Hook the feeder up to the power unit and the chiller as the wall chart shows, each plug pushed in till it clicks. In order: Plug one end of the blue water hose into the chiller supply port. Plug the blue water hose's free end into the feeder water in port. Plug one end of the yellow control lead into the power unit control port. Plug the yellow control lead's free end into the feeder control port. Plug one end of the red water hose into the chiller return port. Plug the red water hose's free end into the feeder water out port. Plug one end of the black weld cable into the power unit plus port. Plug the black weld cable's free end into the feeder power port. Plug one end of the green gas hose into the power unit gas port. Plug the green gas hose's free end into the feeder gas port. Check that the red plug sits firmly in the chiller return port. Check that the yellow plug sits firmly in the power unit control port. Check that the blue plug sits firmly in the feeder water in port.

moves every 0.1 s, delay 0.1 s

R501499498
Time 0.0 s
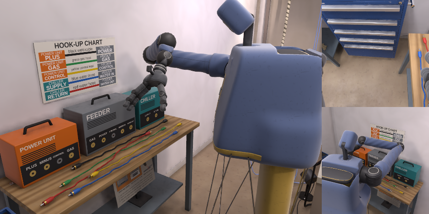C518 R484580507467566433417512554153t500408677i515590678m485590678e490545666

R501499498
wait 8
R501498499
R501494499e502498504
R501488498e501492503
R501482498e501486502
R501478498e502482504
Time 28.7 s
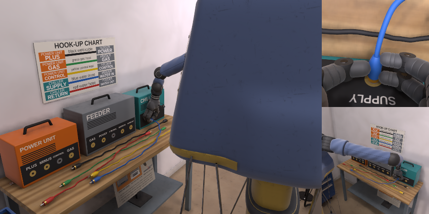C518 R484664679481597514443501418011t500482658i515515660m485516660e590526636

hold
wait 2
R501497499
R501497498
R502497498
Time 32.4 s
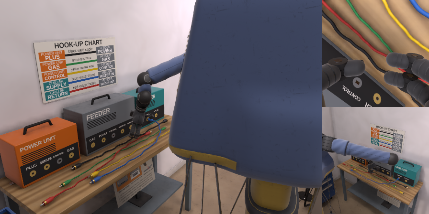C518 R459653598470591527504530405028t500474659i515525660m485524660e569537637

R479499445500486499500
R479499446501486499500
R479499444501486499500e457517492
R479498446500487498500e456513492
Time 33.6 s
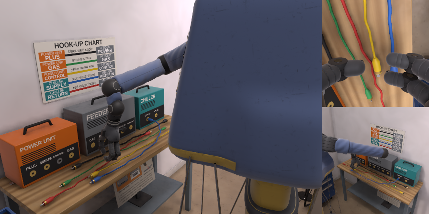C518 R431654530475597503563518425028t500474659i515524660m485524660e506552619

R487523466500489496500
R492523478500492498500
R497520487
R499513494
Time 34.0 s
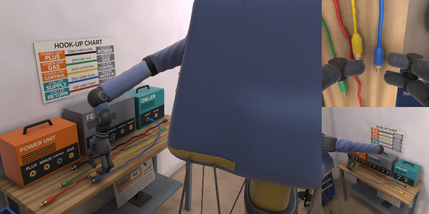C518 R425664515482598500576514436028t500474659i515524660m485524660e489554609

hold
hold
R501499498
R501499498500499500500
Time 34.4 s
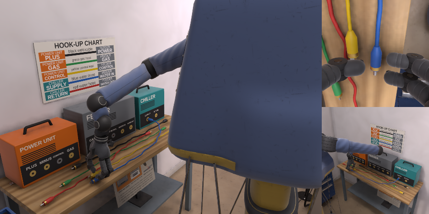C518 R425667514481598499576514437028t500474659i515524660m485524660e489556607

hold
hold
R501500500t500506500i500495500m500495500
R501501501
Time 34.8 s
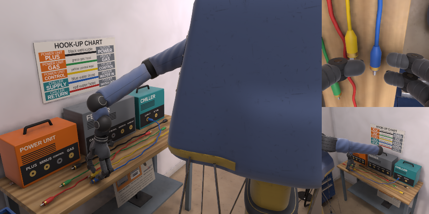C518 R425667514482598499577514437028t500474659i515524660m485524660e489557607

R501503502
R500504501t500502498i500498499m500498499
R500505501t500498500i500499500m500499500
R500504500t500501499i500497499m500497499
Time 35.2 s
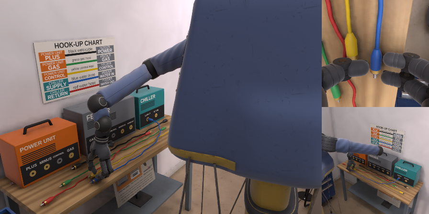C518 R425669515482598499577514437018t500480658i515520660m485519660e490557608

R500504499t500499500i500500501m500499500
R500505499t500501500m500501500
R501505499t500500501i500501501
R501504499
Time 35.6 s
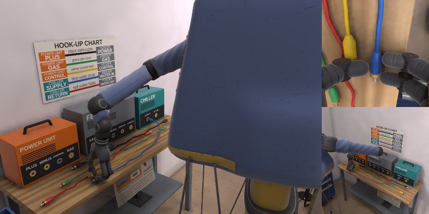C518 R425671515482598499577514437017t500479658i515519660m485518660e490559608

R501504499
R500505499
R500505498
R501505498
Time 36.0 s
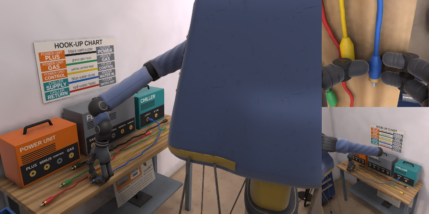C518 R425674515482598499577514437018t500479659i515519660m485519660e491560607

R501505499
R501498499
hold
hold
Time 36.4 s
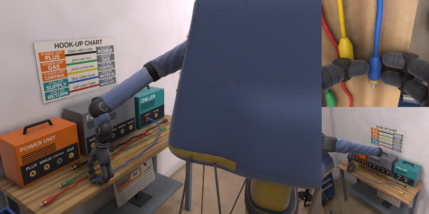C518 R425674515481598500577515438018t500479658i515519660m485519660e491561607

hold
hold
hold
Rt500505500i500495500m500495500
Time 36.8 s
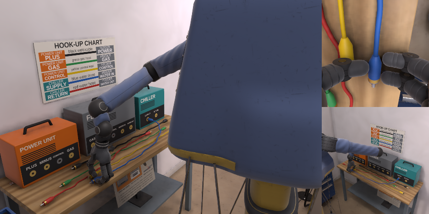C518 R425674515481598499577514437018t500479659i515519660m485519660e491561607

hold
Rt500505500i500495500
Rt500499500i500495500m500501500
Rt500504497i500496498m500496498
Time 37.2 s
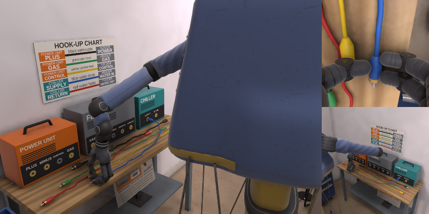C518 R425674515481598499577514437012t500482659i515516661m485517660e491560607

Rt500509494i500492495m500492496
Rt500512493i500491494m500490495
Rt500513492i500490493m500489494
R501494501t500514492i500489493m500488494
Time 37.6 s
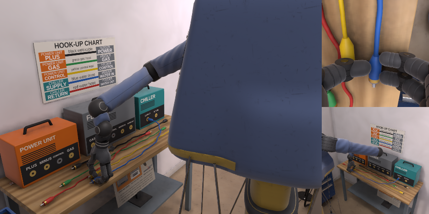C518 R425674515481598499577514437011t500482659i515515661m485517660e491560607

R502485504
R505477511500504501500
R509473520500511502500
R512475529500516504500
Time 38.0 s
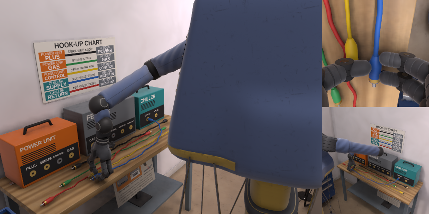C518 R426669517481598499575514436011t500482659i515515661m485517660e493558610

R513481534500517507500
R515487537501517509500
R516492537501516509500e545494523
R516495538501517509500e546493522
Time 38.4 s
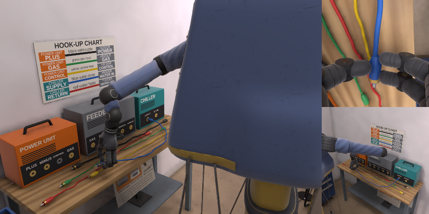C518 R431661531472596505557520420011t500482659i515515661m485517660e507554619

R516498540501517509500e549495520
R516498542500518507500e549494519
R517498544498518504500e547491517
R517498545497519503500e544489514
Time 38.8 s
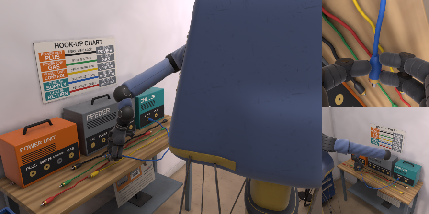C518 R437660549464592513533526409011t500482659i515515661m485517660e525551627

R517499545497519502500e542489513
R516499545497519502500e540488511
R516498546497518502500e540487510
R516498546497518502500e538487508
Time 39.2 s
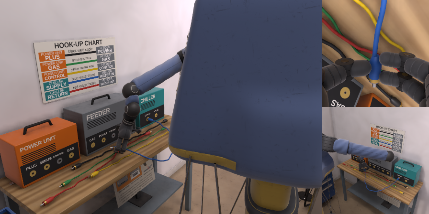C518 R444660568465592519505522403011t500482659i515515661m485517660e541546632

R517498546497519501500e535488507
R516498544495518500500e531486505
R514498542493517498500e526485505
R512498541491516495500
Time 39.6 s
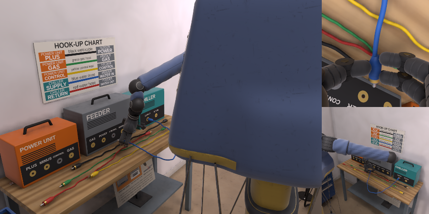C518 R451660588470593523479517404011t500482659i515515661m485517660e555541636

R510499539490515494500
R508499539490515494500
R506500540490515494500
R502501539492515495500
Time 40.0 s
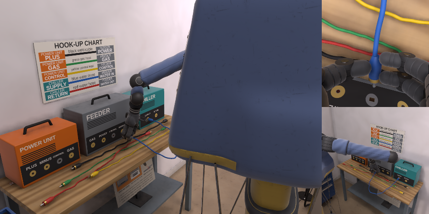C518 R455661605481597515459506409011t500482659i515515661m485517660e562536637

R496502534494514497500
R493503525497510498500
R490503517499505499500
R491501509500502500500
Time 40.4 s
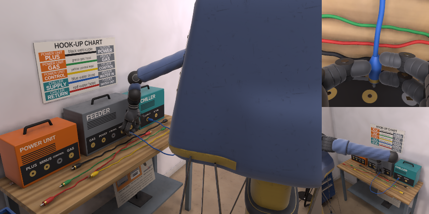C518 R455662619488599508442500419011t500482659i515515661m485517660e562535637

R496499503
hold
hold
hold
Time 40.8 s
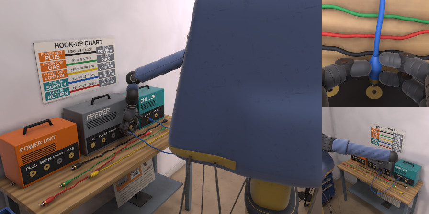C518 R452663622488599508440500420011t500482659i515515661m485517660e560536637

R498499500e496499500
R496498501501501501500e495498500
R494497501i500488492m500489495
R495498501
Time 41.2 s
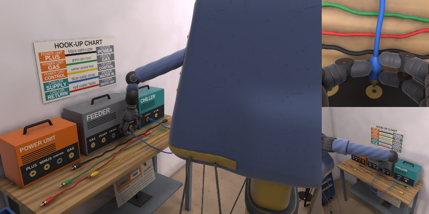C518 R451663623488599509440500420011t500482659i515515661m485517660e559535637

R496498502
R496498502t500510494i500491494m500492497
R496498502t500509494i500492494
R496498502
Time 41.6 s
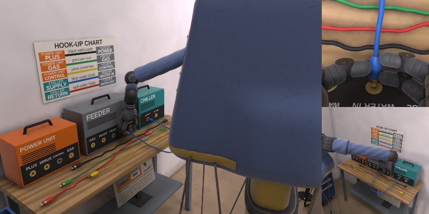C518 R449663624487599509440500420011t500482659i515515661m485517660e558536637

R496498502t500510494i500491494
R495498503t500512493i500490493m500491496
R494498503t500513492i500489493m500490495
R494498503i500488493m500489495
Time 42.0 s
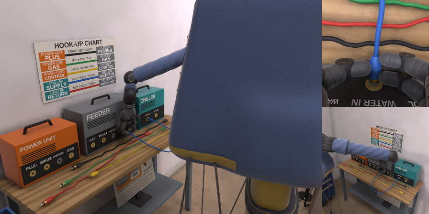C518 R447663625487599509440500420011t500482659i515515661m485517660e557536637

R494498504
R493498505i500488492
R492498505
R492498505
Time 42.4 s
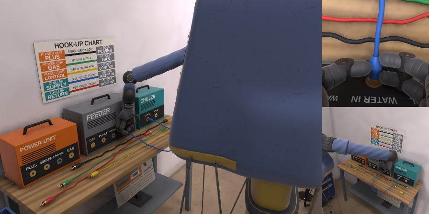C518 R446663626488599509440500420011t500482659i515515661m485517660e555536637

R491498506i500489493m500488494
R501498499500500500500
R503498497
hold
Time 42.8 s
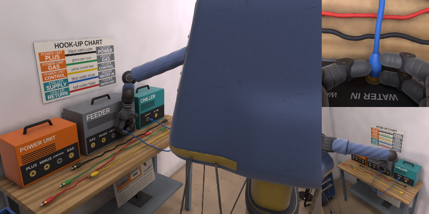C518 R445663627487599509440500420011t500482659i515515661m485517660e555536636

hold
hold
hold
R503498497501500500500
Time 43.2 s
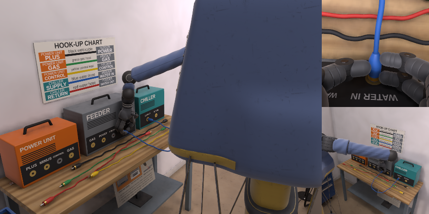C518 R445663627488599509440500420011t500482659i515515661m485516660e555536637

R503498496
R504498496
hold
hold
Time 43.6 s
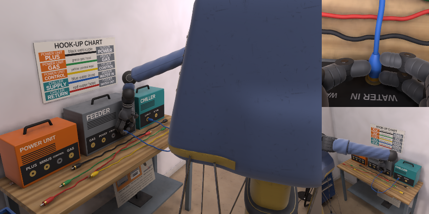C518 R445663626488599510440500420011t500482659i515515661m485516660e555536637

hold
hold
hold
R501498499
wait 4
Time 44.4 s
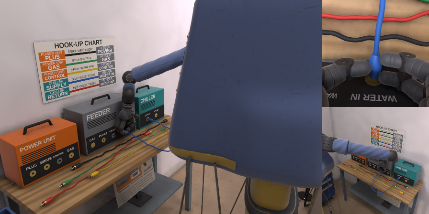C518 R446663626488599510440500420011t500482659i515515661m485516660e555536637

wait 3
Ri500489494m500489495
Rt500506496i500494497m500495497
Rt500499500i500501500m500499500
Rt500498500i500502500m500502500
R500498499t500497500i500503500m500503500
Rt500496500i500504500m500504500
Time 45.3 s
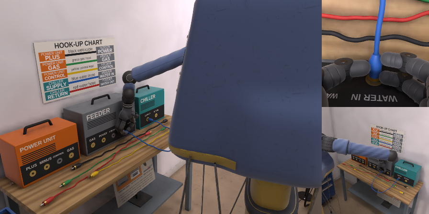C518 R446663626488599510440500420014t500481659i515517661m485517660e555536637

Rt500493500i500508500m500507500
hold
Ri500504499
hold
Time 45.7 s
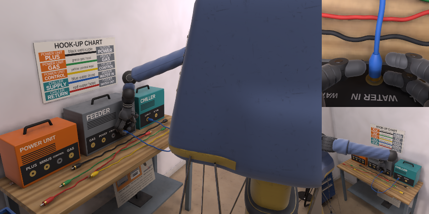C518 R446663626488599510440500420027t500474659i515524661m485524660e555536637

hold
R503494495
R507487489500499500500
R507481480501495501500
R505480471502489502500
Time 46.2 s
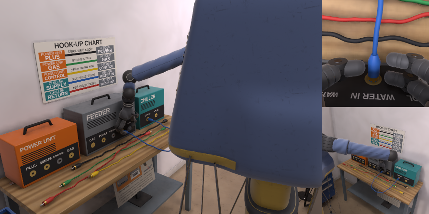C518 R447661625488599510440500420029t500474659i515524660m485525660e556536637

R500483464505486503500
R496488462508485504500
R494492461509485505500
R493495462510485505500
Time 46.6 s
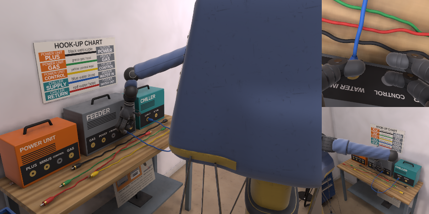C518 R447654611481597514456504410029t500474659i515524660m485525660e558534637

R492497461510485505500e490506498
R490498460510485505500e486506498
R489498457508484503500
R488499455506483501500
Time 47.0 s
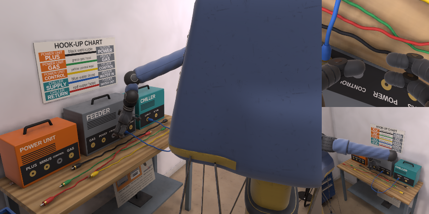C518 R443653596471593522476515404029t500474659i515524660m485525660e553537636

R487498456505483499500
R487498456504482498500
R487498454503481498500
R487499455503482498500e470507492
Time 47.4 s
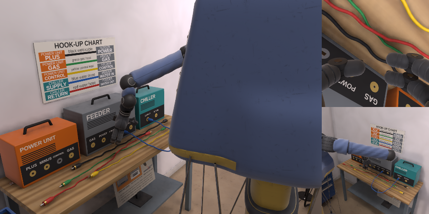C518 R437653578466592521500522403029t500474659i515524660m485525660e542542634

R487499455504482498500
R487498455504482498500
R488499457502482496500
R488499460499483494500
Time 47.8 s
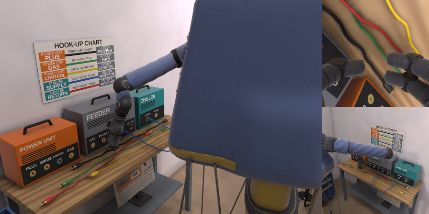C518 R431653560463592516527527408029t500474659i515524660m485525660e528546630

R488500465497484492500
R489501467496485490500e470499489
R489504469496485489500e469499488
R490505470495485489500e471500487
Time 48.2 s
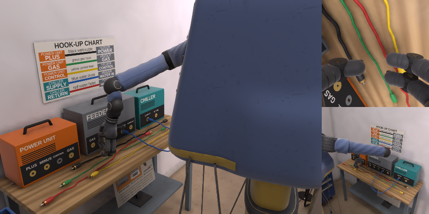C518 R426654544471596505551520416029t500474659i515524660m485525660e514547625

R491509471495486489500
R491512472495485490500
R491516475496485492500
R493519480498487494500
